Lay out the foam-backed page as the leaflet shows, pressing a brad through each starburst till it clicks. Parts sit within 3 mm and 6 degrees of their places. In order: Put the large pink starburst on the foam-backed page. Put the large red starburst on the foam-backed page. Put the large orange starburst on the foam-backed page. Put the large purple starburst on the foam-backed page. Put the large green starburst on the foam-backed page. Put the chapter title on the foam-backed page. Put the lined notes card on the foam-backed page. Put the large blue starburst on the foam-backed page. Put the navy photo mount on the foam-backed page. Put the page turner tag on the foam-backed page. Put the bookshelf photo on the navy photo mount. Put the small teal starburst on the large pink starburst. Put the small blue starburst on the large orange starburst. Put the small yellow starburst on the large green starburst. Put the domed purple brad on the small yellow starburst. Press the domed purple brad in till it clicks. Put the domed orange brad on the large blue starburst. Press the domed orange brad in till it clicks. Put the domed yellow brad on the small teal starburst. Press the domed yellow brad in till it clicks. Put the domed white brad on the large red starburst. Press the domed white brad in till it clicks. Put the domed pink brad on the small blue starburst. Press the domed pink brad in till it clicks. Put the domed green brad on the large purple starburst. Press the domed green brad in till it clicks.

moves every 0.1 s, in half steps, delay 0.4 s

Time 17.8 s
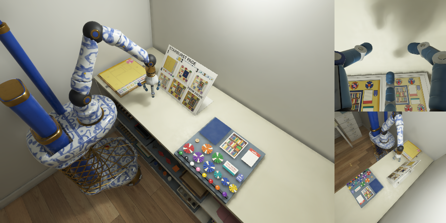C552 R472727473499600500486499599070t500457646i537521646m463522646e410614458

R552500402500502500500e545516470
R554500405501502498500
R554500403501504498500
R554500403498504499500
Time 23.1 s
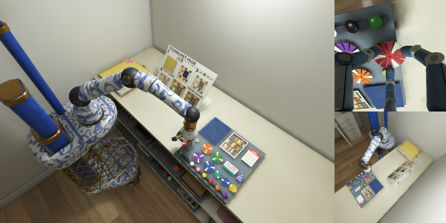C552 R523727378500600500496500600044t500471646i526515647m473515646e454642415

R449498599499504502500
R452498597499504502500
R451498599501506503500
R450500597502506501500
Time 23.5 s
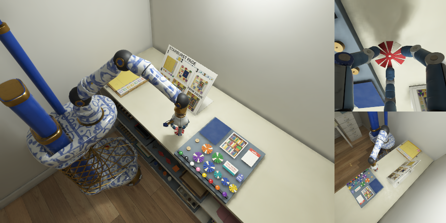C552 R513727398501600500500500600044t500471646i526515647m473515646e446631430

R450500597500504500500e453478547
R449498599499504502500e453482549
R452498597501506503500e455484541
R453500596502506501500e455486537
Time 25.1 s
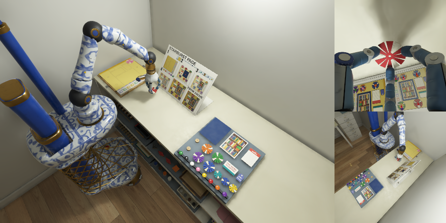C552 R472726479500600500515500599044t500471646i526515647m473515646e407616464

R452500597502504501500
R453500596502504501500e469526538
R452500597502506501500
R449502599502506501500
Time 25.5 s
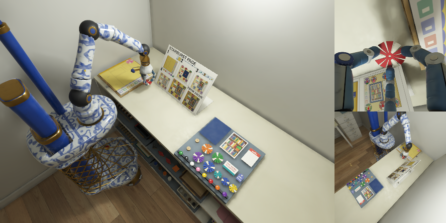C552 R460727502500600500519500598044t500471646i526515647m473515646e400619471

R452500597503506499500
R452500597
R455500588502504501500
R461500579502504501500
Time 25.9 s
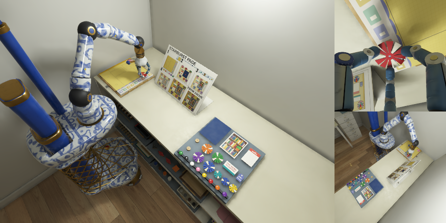C552 R450726523500600500523500597044t500471646i526515647m473515646e394625479

R469500561502504501500
R480502544e491526518
R492500523
hold
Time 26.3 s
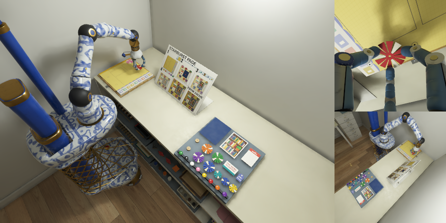C552 R439726543500600500526500596044t500471646i526515647m473515646e390633487

hold
hold
R502514501
R505526504
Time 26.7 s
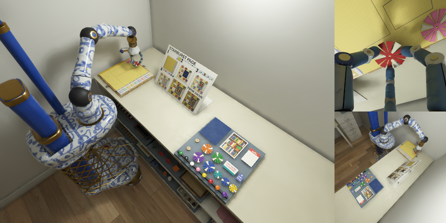C552 R435727553500600500528500596044t500471646i526515647m473515646e389638491

R505532504500502500500
R503530503
R502524501
R500516500
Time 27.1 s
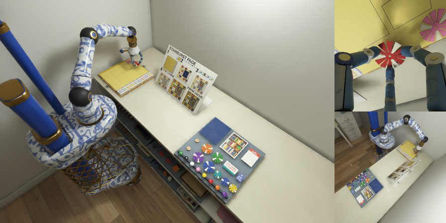C552 R435728553500600500528500596044t500471646i526515647m473515646e389639491

R500508500
R500504500
Rt500500499i497499499m503498499
Rt500495500i503502500m497502500
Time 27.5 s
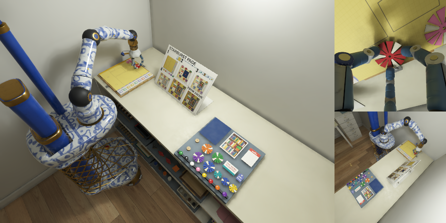C552 R435734554500600500529500596044t500471646i526515647m473515646e390642493

Rt500491500i507504500m493504500
Rt500491501i509505500m492505500
Ri506504500m495503500
Ri503502500
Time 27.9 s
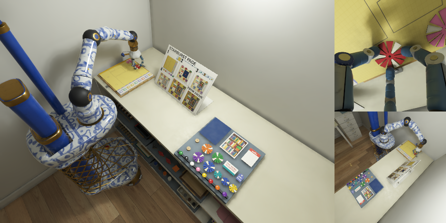C552 R435735554500600500529500596044t500471646i526515647m473515646e390643493

hold
hold
hold
R500494500
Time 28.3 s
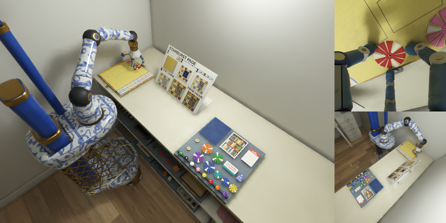C552 R435735554500600500529500596059t500462646i532519647m467519646e390643493

R500488500
R500482500
R501476498
R506464489500498500500
R514460473t500497500i502501500m498502500
R531470443500496500500t500496500i503502500m496502500
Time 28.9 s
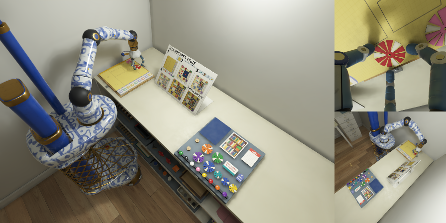C552 R435734554500600500529500596062t500461647i534520647m466519646e390642493

R545484416500494500500e510456467
R553490400497492501500i502501500
R555492396497492501500
R556494397498494499500
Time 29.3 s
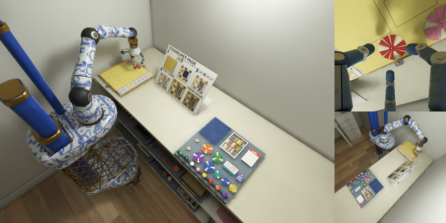C552 R437727551500600501528499596063t500461647i534520647m466519646e390638490

R556494397498494499500
R555494401498494499500e525472466
R556496399498492499500e527478467
R556498399498492499500e531480467
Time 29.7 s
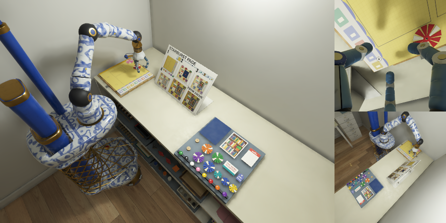C552 R447725533500600501523499597069t500457647i537521647m463521646e393628482

R556500399497494501500e533484467
R556500399497494501500e535488468
R556500399498494499500e538490467
R556502399498492499500e539492467
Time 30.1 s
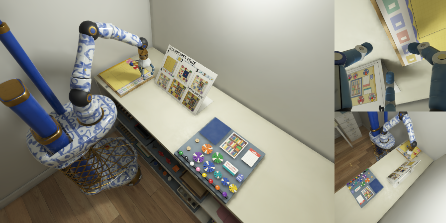C552 R458724514500600501519499598070t500457647i537521647m463521646e399621474

R555502401500492500500e541496470
R554502398500494500500
R554502398498494499500
R555502401498494499500
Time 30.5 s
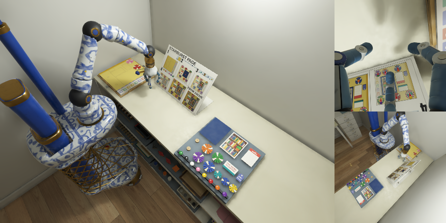C552 R471724489500600500514500599070t500457647i537521647m463521646e407618467

R557502402500494500500
R555502401500494500500
R556502399498494499500e548518468
R556502399498494499500e550520469
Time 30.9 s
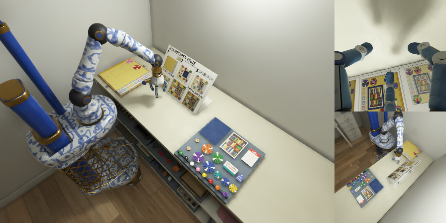C552 R481725471500600501509499600070t500457647i537521647m463521646e416617460

R555502401500492500500e552522463
R556504399501492498500e551524459
R556504399499494497500
R553502406499494497500
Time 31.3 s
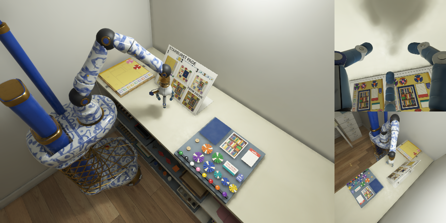C552 R495725447499600500503500600070t500457647i537521647m463521646e426620452

R548502415
R536502435500496500500
R525500454
R513500477
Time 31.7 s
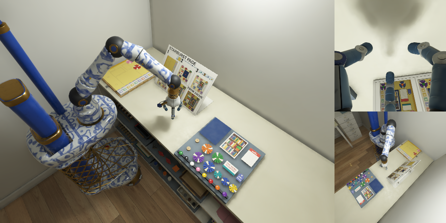C552 R507726426499600500498500600070t500457647i537521647m463521646e438626443

hold
R500500500
hold
hold
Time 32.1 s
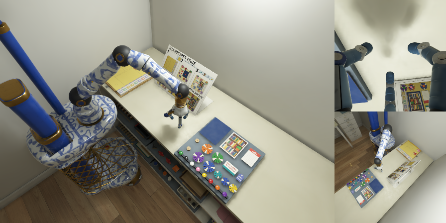C552 R515726411499600500495500600070t500457647i537521647m463521646e445631435

B500495500
B500486500
B500476501
B500468501
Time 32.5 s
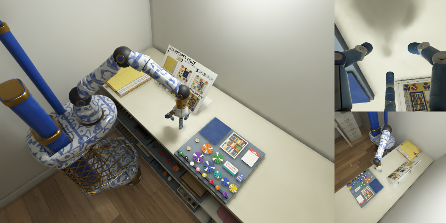C552 R515726410499600500495500600070t500457647i537521647m463521646e446631434

B499459501
B499454500
B499449501
B500447501
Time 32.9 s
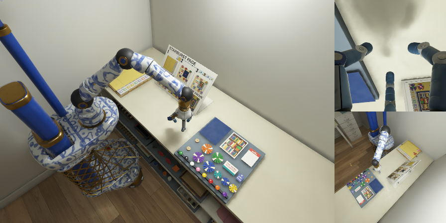C552 R520726405500600500495500600070t500457647i537521647m463521646e449631431

B500448501
B500449501
B499454501
B499461501
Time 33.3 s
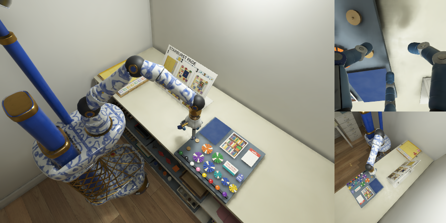C552 R534726391499600500495500600070t500457647i537521647m463521646e462631417

B500468500
B500478500
B500489500
hold
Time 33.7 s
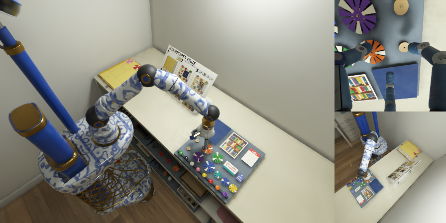C552 R547726376499600500494500600070t500457647i537521647m463521646e476631402

hold
hold
hold
hold
